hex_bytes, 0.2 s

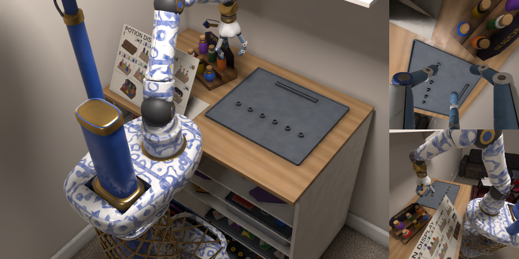R 55 1195 1613, 1 100 1, 73 -1 68, 69, tips 0 -43 147, 37 21 146, -37 22 146. Base. Camera 1409, -5 71 70, 100 7 0

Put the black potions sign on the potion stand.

5C577E7F67EA7F976A81E800800800800800800800800800800800800
